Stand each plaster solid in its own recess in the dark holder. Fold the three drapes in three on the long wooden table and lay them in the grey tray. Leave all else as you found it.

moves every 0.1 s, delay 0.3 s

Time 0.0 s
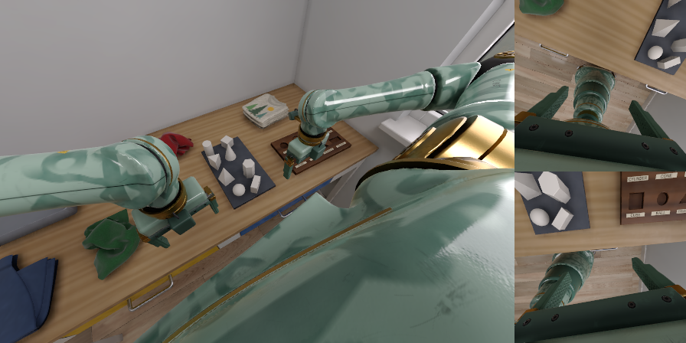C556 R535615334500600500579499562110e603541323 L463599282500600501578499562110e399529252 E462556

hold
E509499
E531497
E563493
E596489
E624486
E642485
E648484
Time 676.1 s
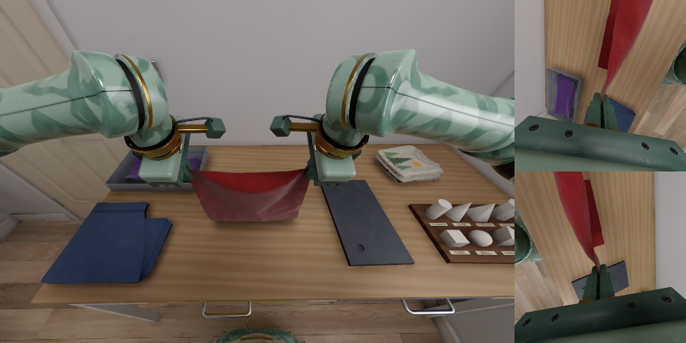C546 R529571315498594535500465594002e599539296 L463571315497594535501535406002e393535292 E500546

R500501498
hold
hold
hold
hold
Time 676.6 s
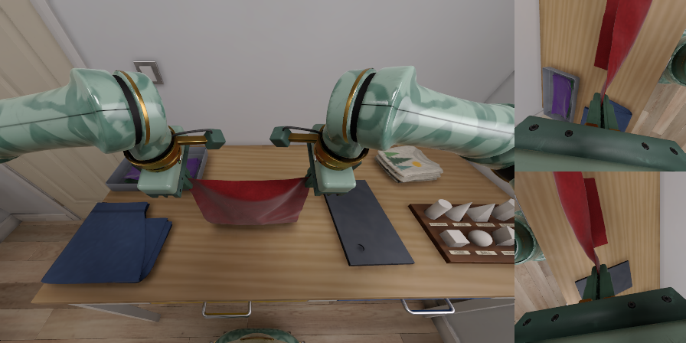C546 R529573313498594534500466594002e600540296 L463573313497594534501534406002e393535292 E500546

hold
hold
hold
hold
hold
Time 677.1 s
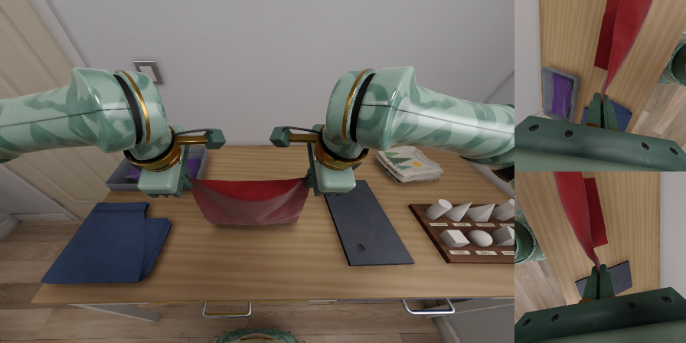C546 R529573313498594534500466594002e600540296 L463573313497594534501534406002e393535292 E500546

hold
R500500500 L500500500
R501503503 L501503503499502498500
R502506507499500500500 L500507507499503496500
R502510512 L499512512499501497500
R502513516498500500500e500521499 L499514515498500500500
R503516517498500500500 L500515517498499502500
R503516517498500500500 L501515517498499503500
R502515517498500500500 L500516517498500502500
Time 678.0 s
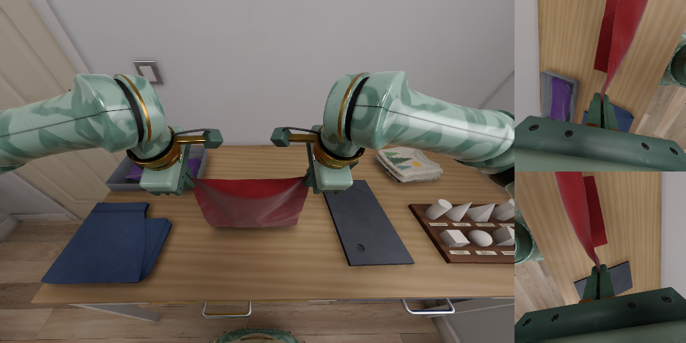C546 R529576317498594533500467595002e600545296 L463577317501594533500533406002e392542291 E500546

R502515517 L500516516498500502500
R501515517499500500500 L500516516498500501500
R500515517498500500500 L500515517498500500500
R499515517498500500500 L500515517
R499515517498500500500e492519499 L500515517498500500500e507517501
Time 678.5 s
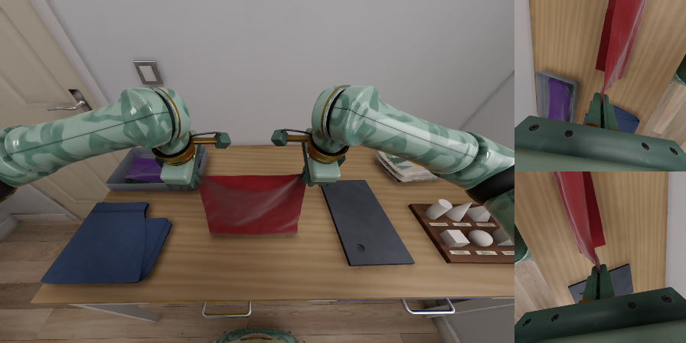C546 R531585326498596529500471596002e599555295 L463585326497596528500528404002e396549293 E500546

R500516517 L500515517
R500516516499500500500 L500516516499500500500
R500516516 L500517515499500500500
R499517515499500500500 L500517515499500500500
R500517515 L500517515
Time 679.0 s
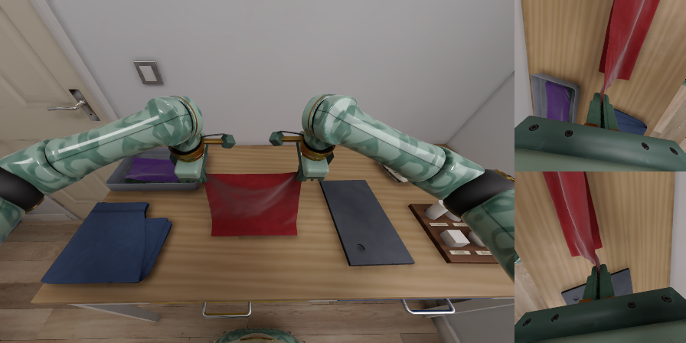C546 R531594336498597525500475597002e594563294 L463594335497597524500524403002e399557294 E500546

R500517515 L501517515499500500500
R500517515500500501500 L500517515
R500517515499500500500 L500517515
R499517515499500500500 L500517515500500500500
R499516516 L500517515499500500500
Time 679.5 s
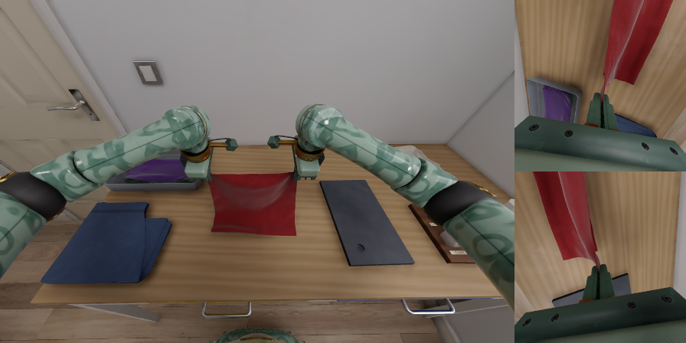C546 R531603344498597523500477597002e590570294 L463603344497598522500522402002e404563294 E500546

R500517515500500500500 L500517515
R501517514 L500517514
R500513512500500500500 L500513511500500499500
R500509509 L500509508
R500504504500500500500 L500504504500500500500
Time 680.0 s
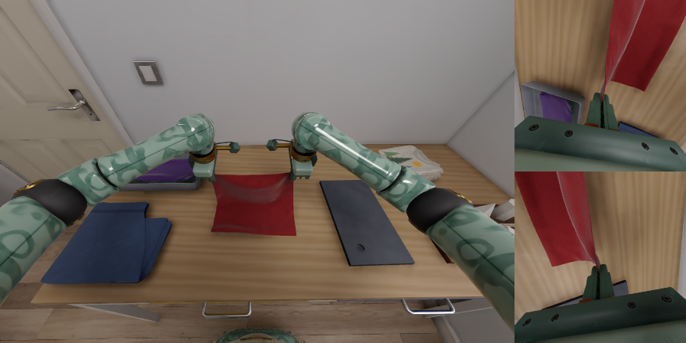C546 R531612352498598521500479598002e584574294 L463612352497598520500520402002e409568295 E500546

hold
R500499499
hold
L500500500
hold
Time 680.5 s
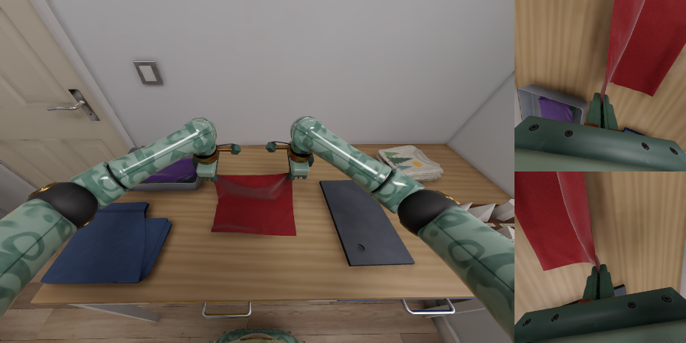C546 R531616355498598520500480598002e582575294 L463616355497598520500520402002e411569295 E500546

R500500499 L500500499500500499500
R500502496 L500502496501500497500
R500505492501500500500 L500505493502500496500
R500508489502500500500 L500508489502500498500
R500510487503500500500 L500510487502500501500
R500511485503500501500e507513488 L500511487503500503500
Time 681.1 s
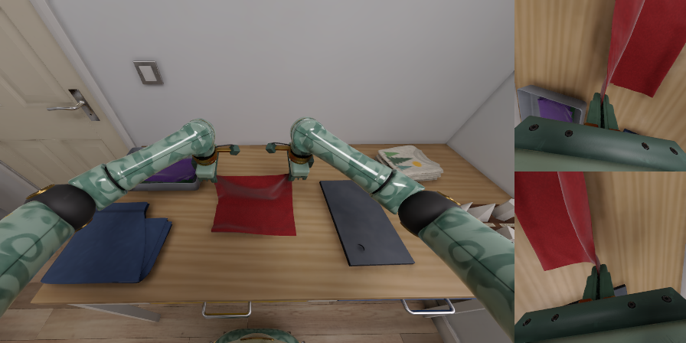C546 R531617354498598521500479598002e583576293 L463617354501598521501521402002e409571293 E500546

R500511485503500501500 L500511487503500503500
R500511485502500500500 L499511486503499502500
R500512485502500500500 L499512486503499501500
R500512485502500500500 L500511487503500500500
R500511485503500500500 L501511486e495512490
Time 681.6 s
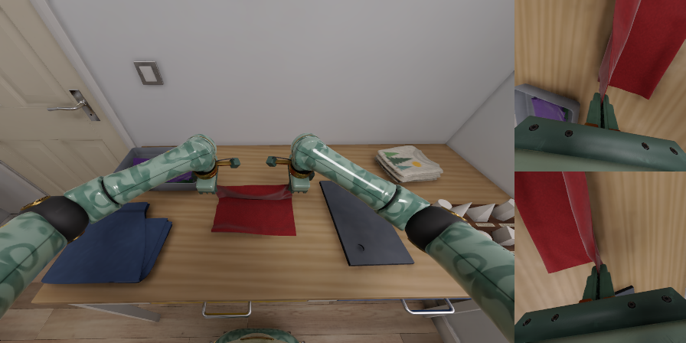C546 R531623347498597526500474597002e587582288 L462624347497597526501526403002e406575290 E500546

R500511485503500500500 L500511486502500500500e495511490
R500511485503500500500 L500511486503500500500
R500511486503500500500 L501511487504500500500
R500512485503500500500 L501511487504500500500
R500511485503500500500 L500511487504500500500
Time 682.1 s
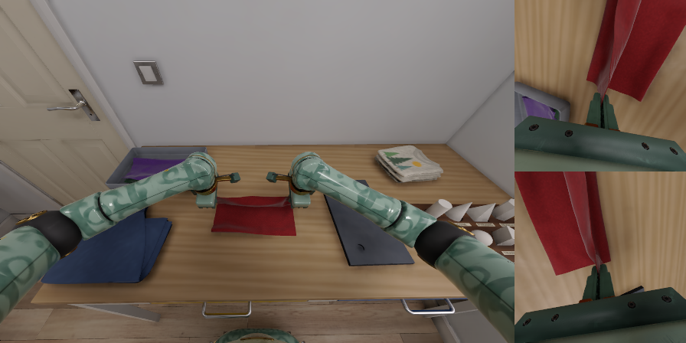C546 R531629339498595531500469595002e591587282 L462630340497595531501531405002e403580284 E500546

R500511486504500500500 L500512486504500500500
R500512486505500500500 L500511486505500500500
R500512486506500500500 L500511487506500500500
R500512486507500501500 L500512487507500500500
R500512486507500501500 L501512487507500500500
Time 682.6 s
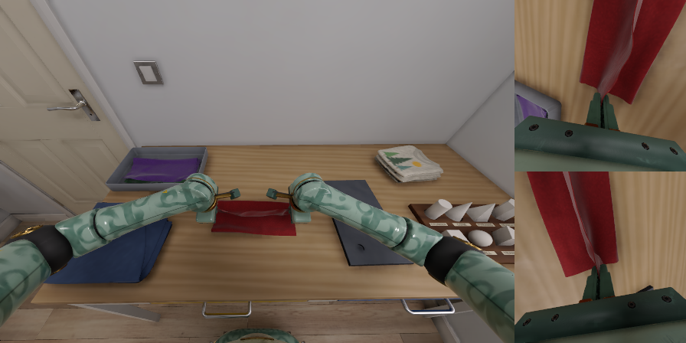C546 R531636332498593537500463593002e594591276 L463636333497592538501538408002e400584279 E500546

R500512485507500500500 L501511487507500500500
R500511487507500500500 L500511487506500500500
R500509489506500500500 L500508490505500500500
R500506492504500500500 L500505493504500500500
L500503496
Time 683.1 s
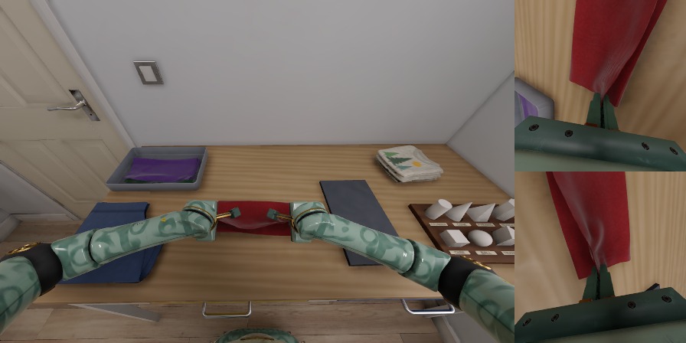C546 R531642325498587549500451587002e597595268 L463642327497587549501549413002e398589272 E500546

hold
hold
hold
R500500498498500500510 L500499498498500500510
R500499496495500500522 L500499496495501500522
R500497494492500500500 L500497494492501500500
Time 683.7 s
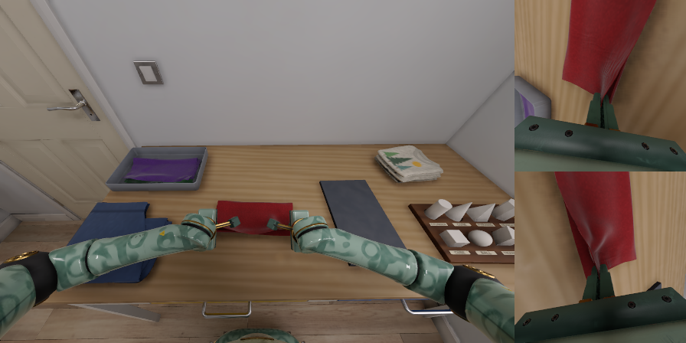C546 R531644323498585552500448585002e598596265 L462644325497585552501552415002e397590270 E500546

R500496493490500500511 L500496493490500500511
R500495493488500499500 L501495493488500500500
R499494494486500499509 L502494495487500500509
R498494496486500499500 L503494497486500499500
R497493497486500499506 L504494498486500499506
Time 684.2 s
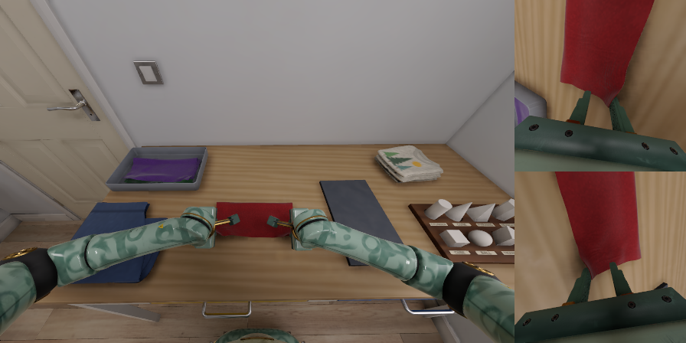C546 R531643320498591541500459591035e597595268 L463643322497591541500541409035e397588273 E500546

R497493497487500499500 L506493499487500499500
R497493499488500499500 L507492500488500499500
R496494500489501499500 L506494502489500499500
R497494502491501499500 L506494504491500499500
R498496501495500499500 L503496503494500499500
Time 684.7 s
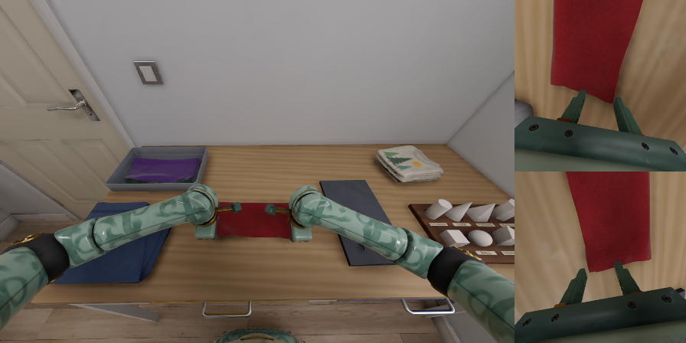C546 R529639318499598517499483598050e593592276 L465639321499598518500518402050e401585280 E500546

hold
L500499499500500500500
hold
R500501500 L500501500
R500504500500500501500 L500504498
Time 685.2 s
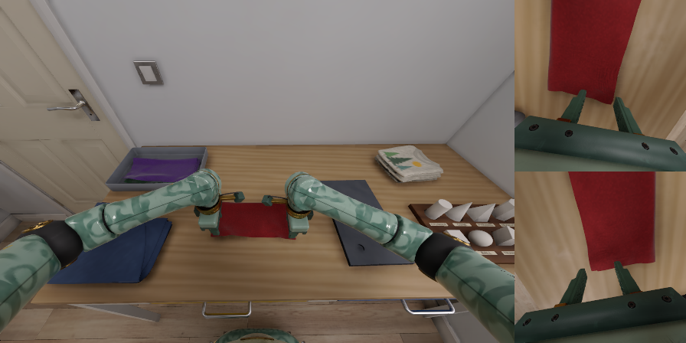C546 R528637319500600507500493600050e590590279 L467637322500600506500506400050e404583283 E500546

R500508499 L500508495
R500512499 L500512494
R500515499 L500515495
R500514499 L500514497
R500512500 L500511498
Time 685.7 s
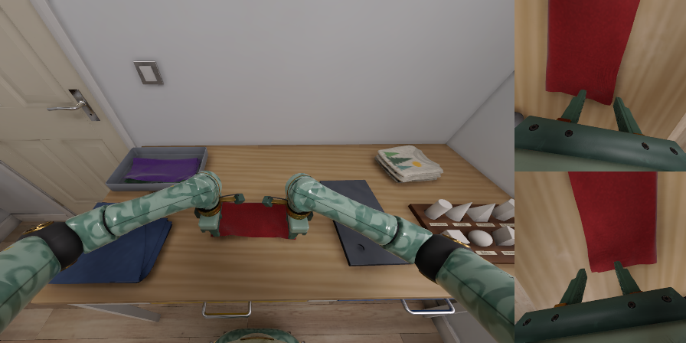C546 R528640319499600507500493600050e590592278 L467640321500600507500507400050e404585281 E500546

R500508500 L500508499
R499505499 L500505500
R500503500 L500503500
hold
hold
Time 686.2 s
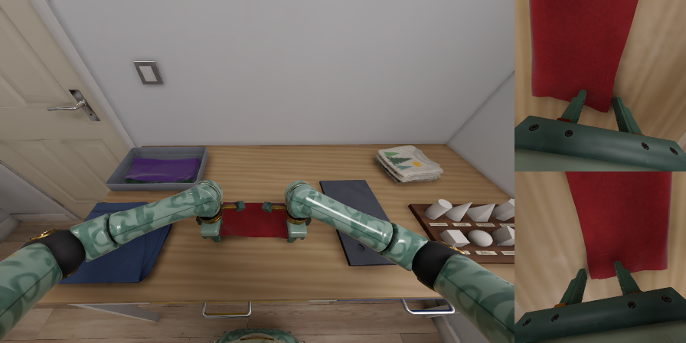C546 R528646319499600507500493600050e589594276 L467646320500600507500507400050e404587280 E500546

R500499499
hold
R500500500 L500500500
R500501500 L500501500
R500502500 L500502500
R500502500 L500502499
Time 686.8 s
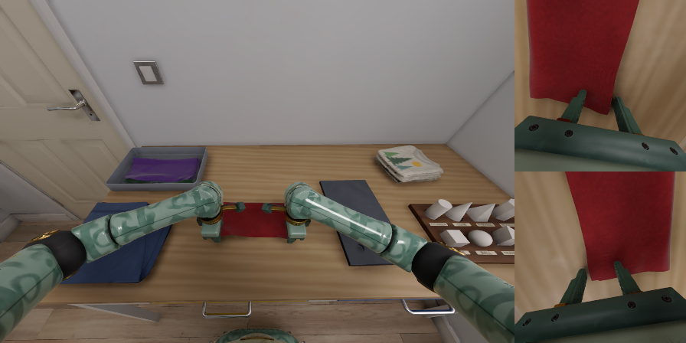C546 R528647319499600507500493600050e589594276 L467647320500600507500507400050e404587279 E500546

R500502500 L500502499
R500502500500500500495 L500502500500500500495
R500502501 L500503501
R500502502499500500494 L501503502500500500490
R500502503 L501502503
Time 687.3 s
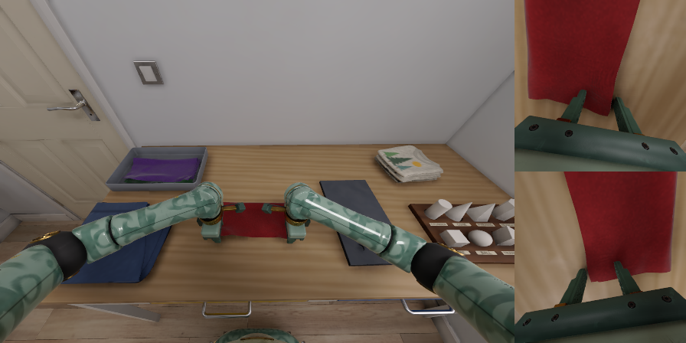C546 R528648319500600507500493600050e589594275 L467648320500600507500507400050e405588279 E500546

R500502504500500500492 L500502505500500500490
R500501504 L500501505500500500490
R500501503500500500497 L500501503500500500497
R500502503 L500502503501500500490
R500502502500500500496 L500502503501500500497
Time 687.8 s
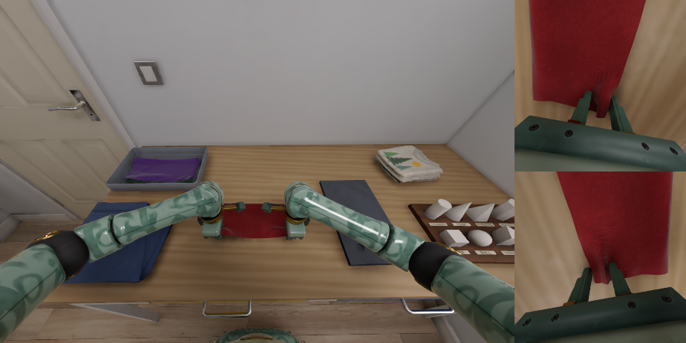C546 R528648320500600506500494600032e588594276 L467648322500600506500506400031e405588280 E500546

R500502502501500500500 L501502502500500500504
R500502502501500500494 L500501503500500500500
R500502503 L500501503501500500495
R500502502501500500495 L500501503502500500490
R500502502 L500502502
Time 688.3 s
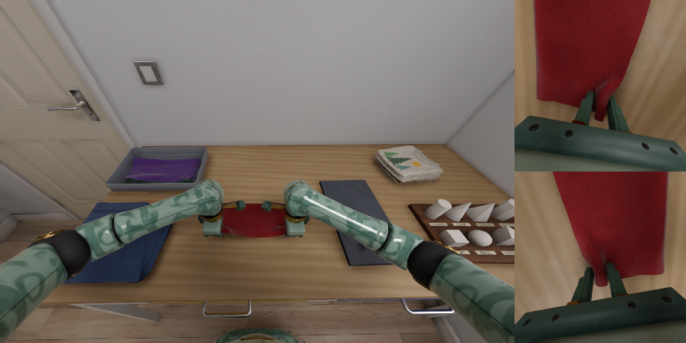C546 R528648322500600508500492600021e588594277 L467648323500600507500507400025e406588281 E500546

R501502502501500500495 L499502503501500500494
R501502503501500500500 L499501503501500500500
R501502503501500500495 L499502503501500500493
R501502503501500500500 L499502503501500500493
R501502503501500500494 L499501503501500500494
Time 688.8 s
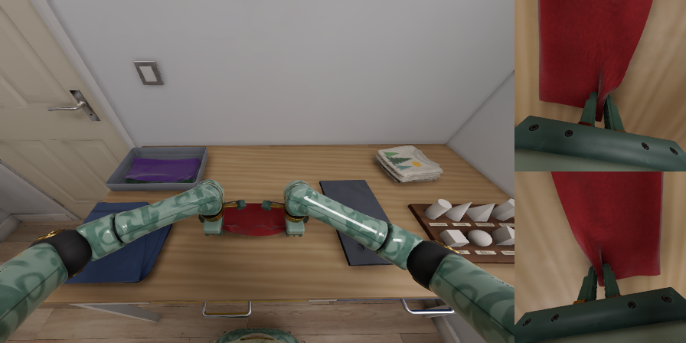C546 R528648323499600510500490600013e588594277 L467648325500600510500510400014e406588281 E500546

R500502502501500500494 L499501503501500500494
R500502501500500500495 L499502502501500500494
R500502499500500500495
R501502499500500500495
hold
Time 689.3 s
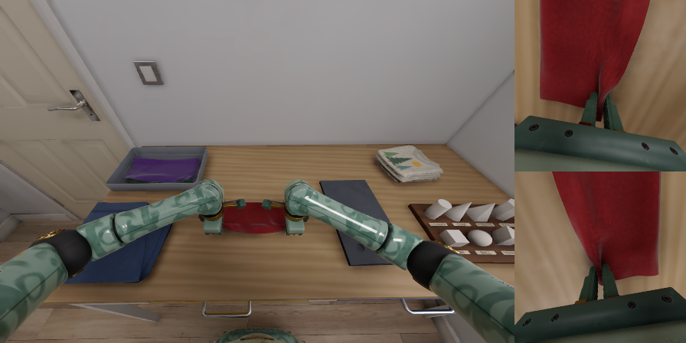C546 R528648325499599511500489599009e587594277 L467648326500599512500512401013e406588280 E500546

hold
R501499500500500499500 L499499500500499500500
R500496500501500499490 L499496501
R500492501502500499500 L499492502501499500500
R500489501 L500488501502500500500
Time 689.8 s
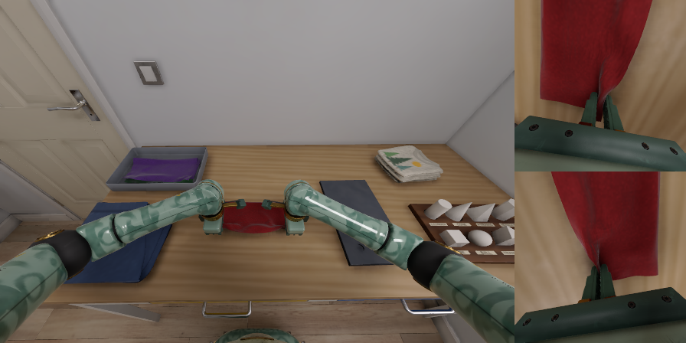C546 R528648324499599512500488599004e588594277 L467648326500599512500512401013e406588280 E500546

R500487502502500500500 L500486502503500500500
R500487503503500500500 L500487503503500500500
R500487504504500500500 L500488504503500500500
R500488504504500500500 L500488504503500500500
R500488505504500500500 L500488505504500501500
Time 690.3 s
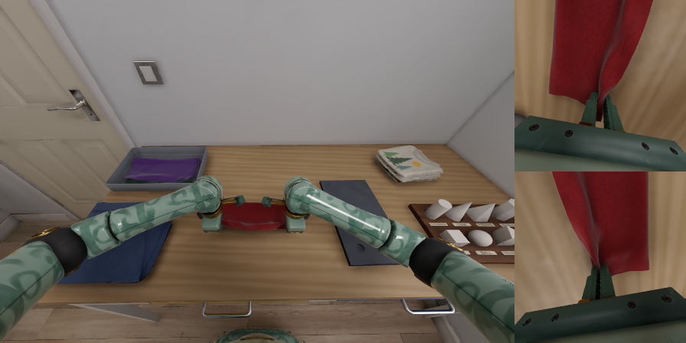C546 R528642325500599515499485599004e589592278 L467642327500599516501516401013e404586281 E500546

R500488505503500500500 L500488505504500501500
R500490504503500500500 L500490504503500500500
R500493503 L500493503
R500496501 L500497501501500500500
hold
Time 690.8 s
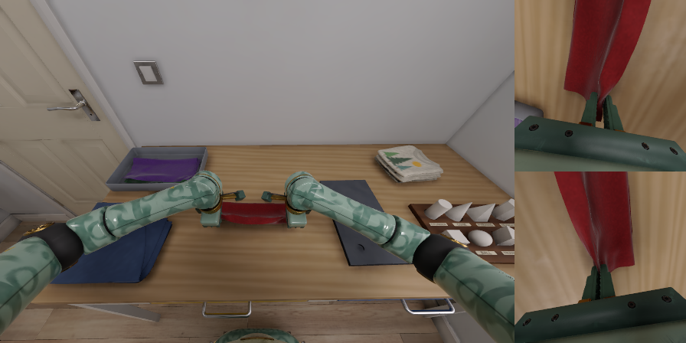C546 R528637328500598522499478598004e590591279 L467636329499598522501522402013e403584282 E500546

hold
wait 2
R500496502502500500500 L500496502501500500500
R500491504503500500500 L500491504502501499500
R500486506504500500500 L500486506504501499500
R499483507505500500500 L501483507505500500500
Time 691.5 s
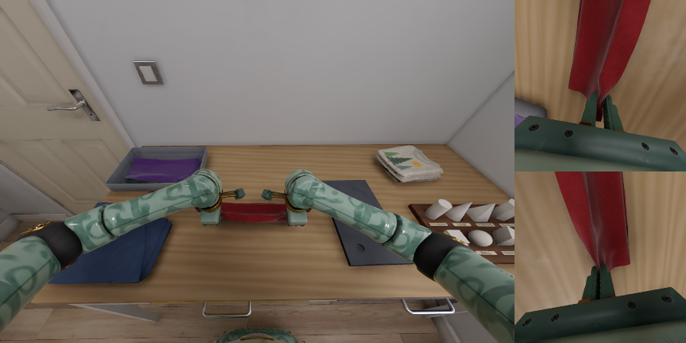C546 R528636328500597522499478597004e590590279 L467636330499597522501522403013e403583282 E500546

R500481508505500500500 L501481508505500501500
R500480509505500500500 L501481508504500500500
R500481510505500500500 L500481509504500500500
R500482511505500500500 L499481510505500500500
R500483512504500500500 L500482511505500500500
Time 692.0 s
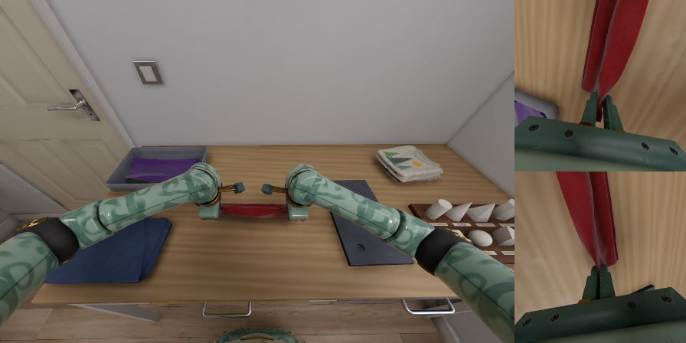C546 R528628332500595530499470595004e590587282 L467628333500596530500530404013e403580284 E500546

R499483512504500500500 L500483511504500500500
R499483512504500500500 L500483511504500500500
R500483512504500500500 L500482511504500500500
R500482512504500500500 L500482511504500500500
R500483512504500500500 L500483510504500500500
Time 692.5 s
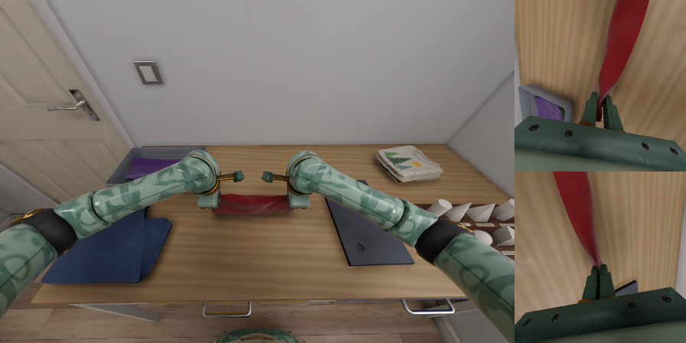C546 R528618338500593537499463593004e590584285 L467618339500593537500537407013e403577287 E500546

R500482512504500500500 L500482510504500500500
R500482511504500500500 L500482510504500500500
R500481510504500500500 L500482511504500500500
R500482510504500500500 L500482510503500500500
R500482510504500500500 L500482510503500500500
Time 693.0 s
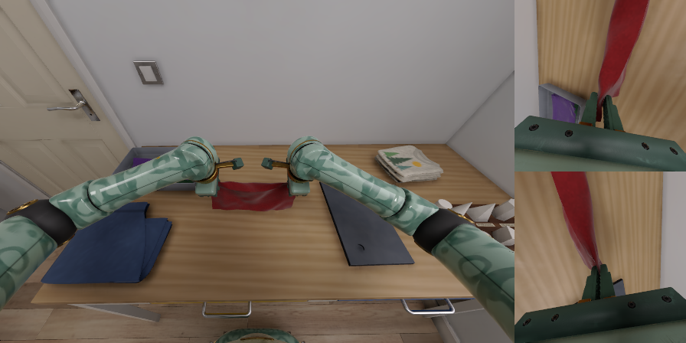C546 R528609345500590543499457590004e589580289 L467609345500590543500543410013e403573289 E500546

R500481510504500500500 L500482511504500500500
R500481510504500500500 L500482510504500500500
R499482510504500500500e496496505 L500482510504500500500
R499486508503500500500e496497503 L500486508503500500500
R500489506502500500500e498497502 L500490506502499500500
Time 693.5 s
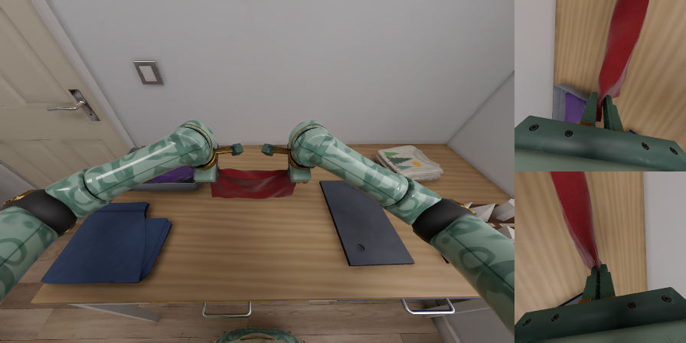C546 R528600350500587549499451587004e588576292 L467600350500587549500549413013e404569292 E500546

R501493503 L500493503
R500498500501500500500
hold
hold
hold
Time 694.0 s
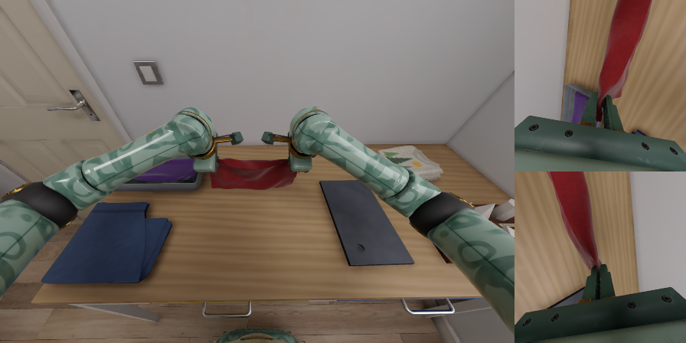C546 R528594354500585552499448585004e587575293 L467594354500585552501552415013e405567293 E500546

L500500499
hold
hold
hold
hold
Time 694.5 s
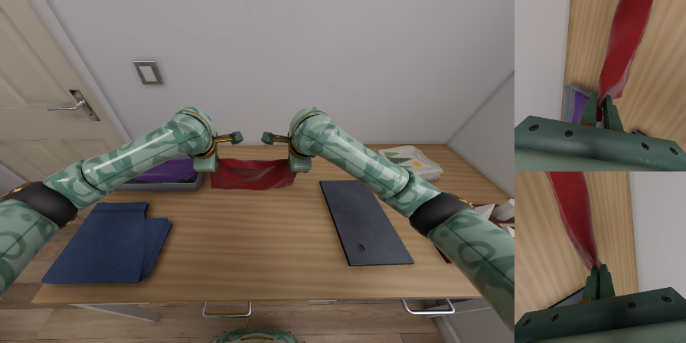C546 R528594354500585553499447585004e587575293 L467594354500585552501552415013e405567293 E500546

hold
hold
B500503500
B500509500
B500517500
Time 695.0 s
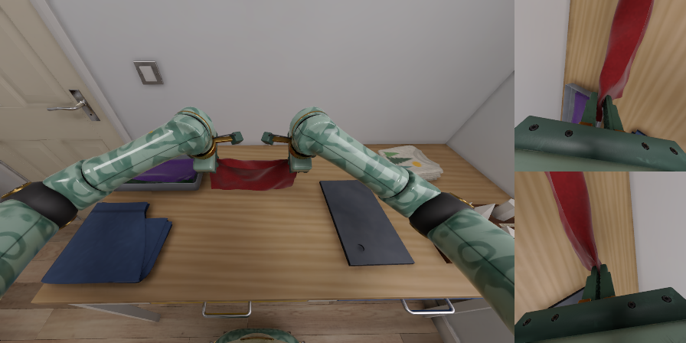C546 R528594354500585553499447585004e587575293 L467594354500585552501552415013e405567293 E500546

B500525500
B500533500
R499499500 B500540500
B500546500
B500551500
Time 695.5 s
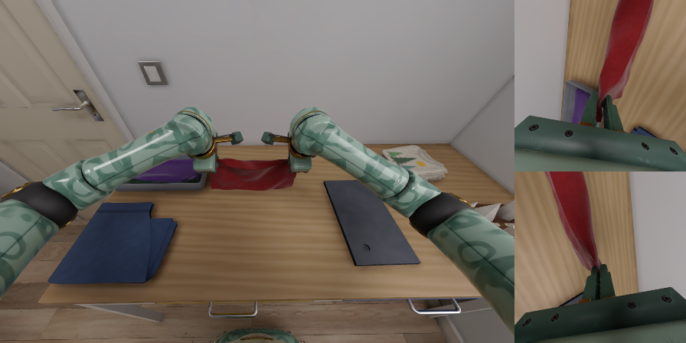C546 R528595354500585553499447585004e584575293 L467594354500585552501552415013e402567293 E500546

B500555500
B500558500
B500561501
B500563501
B500563500
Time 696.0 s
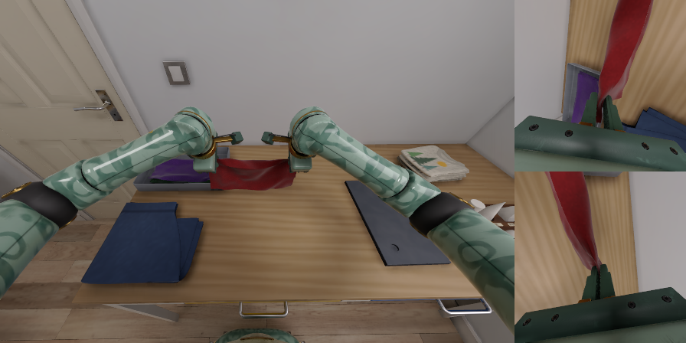C546 R528594354500585553499447585004e583575293 L467594354500585552501552415013e401567293 E500546

B500562500
B500561500
B500558500
B500554500
B500549501
